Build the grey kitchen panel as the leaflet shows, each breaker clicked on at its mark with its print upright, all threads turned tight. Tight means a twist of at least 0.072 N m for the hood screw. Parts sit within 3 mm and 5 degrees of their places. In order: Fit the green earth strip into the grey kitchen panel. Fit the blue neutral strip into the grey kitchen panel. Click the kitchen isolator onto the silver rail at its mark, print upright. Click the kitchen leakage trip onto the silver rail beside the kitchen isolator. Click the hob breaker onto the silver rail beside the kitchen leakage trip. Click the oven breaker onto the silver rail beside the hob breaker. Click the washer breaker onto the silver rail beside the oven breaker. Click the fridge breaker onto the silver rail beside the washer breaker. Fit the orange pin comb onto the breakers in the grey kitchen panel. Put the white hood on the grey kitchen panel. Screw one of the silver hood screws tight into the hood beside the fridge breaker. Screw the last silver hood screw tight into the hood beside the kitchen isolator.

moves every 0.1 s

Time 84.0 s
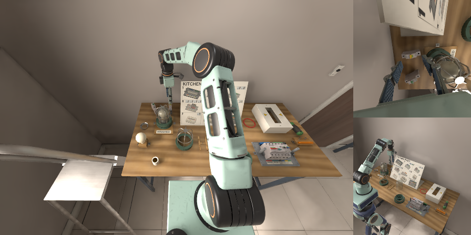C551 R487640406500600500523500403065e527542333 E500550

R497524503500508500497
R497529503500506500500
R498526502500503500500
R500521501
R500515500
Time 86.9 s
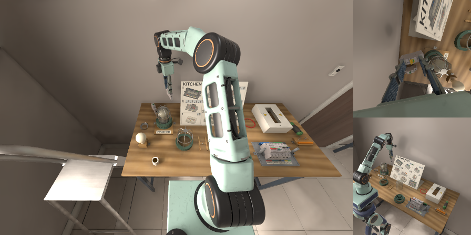C551 R486616407502600505544504410044e527535327 E500550

R500436499501483498500e498492492
R502437499501483497500e495494492
R508439496502482497500e498490491
R518444491502481497500
R533454484502479497500
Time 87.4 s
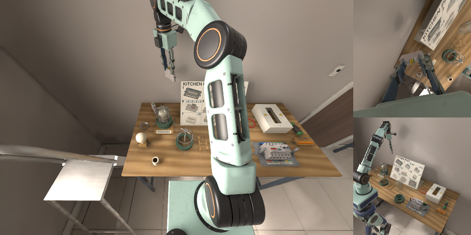C551 R490582405504599510572504431044e527528321 E500550

R545467477502479496500
R553483473502481496500
R556494471501482496500
R557499471500483496500
R556500471500483496500
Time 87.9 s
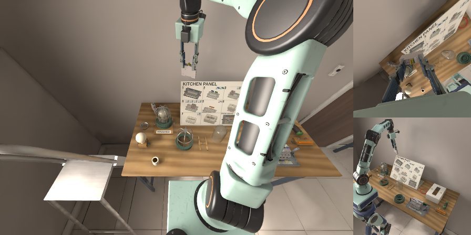C551 R518573392505599516592502461044e543510297 E500550

R557500471500483495500
R557499470501484495500
R556499470500484495500
R556499471500484495500
R557500472500483495500
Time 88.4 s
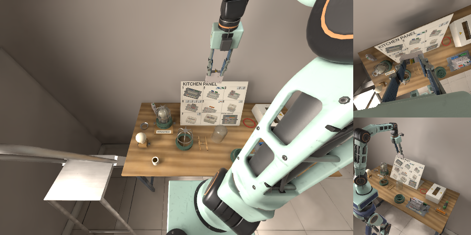C551 R549573376507597521599495491044e543502273 E500550

R556500471499483495500
R557500470499484495500
R557500471498484496500
R556500471497484496500
R556500471496483496500
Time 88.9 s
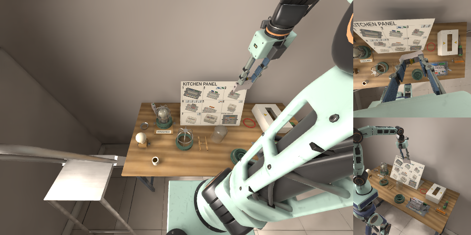C551 R581573361507597522597488522044e540501265 E500550

R556499470496483497500
R557499471496484497500
R557500471495484497500
R556500471495484497500e527504504
R557500471495483498500
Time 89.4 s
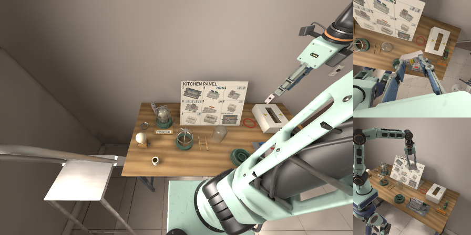C551 R612573345506598517584486552044e550502267 E500550

R557500470496484498500
R556500471496483498500
R556500471496483498500
R555505472496483498500
R553513473496481499500
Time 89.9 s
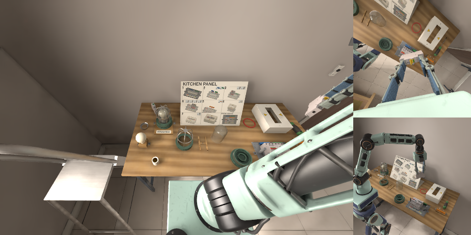C551 R643573330504599512563489577044e570508269 E500550

R546527477495479499500
R537543481495478499500
R522555489496479499500
R509561495496481499500e518511498
R502562500496483499500
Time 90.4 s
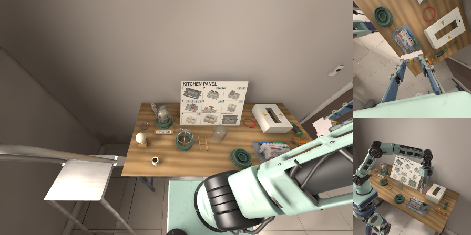C551 R659594321501600505532495594044e586517269 E500550

R500561501497483500500
R499556501498485501500
R499548501498487500500
R499538500499490500500
R499529500500492500500
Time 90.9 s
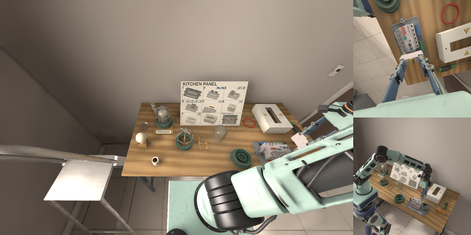C551 R660626321500600500503500600044e594524271 E500550

R500515500
hold
R500499500
hold
hold
hold
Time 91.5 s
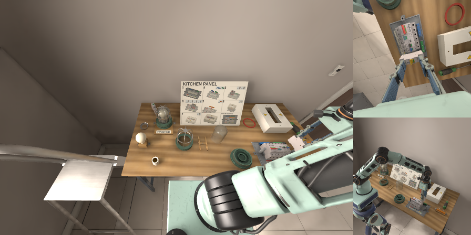C551 R660630321500600500500500600044e596525271 E500550

R501513501
R502526502500499500500
R501531502
R500527501
R498523500
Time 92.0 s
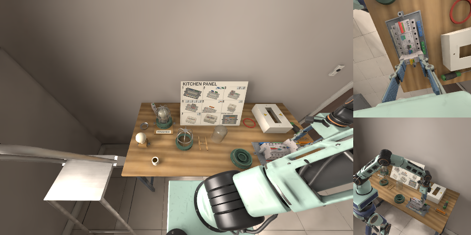C551 R660642322500600500499500600044e600529273 E500550

R498520500
R499517500
R498515500
R498513500
R498512499
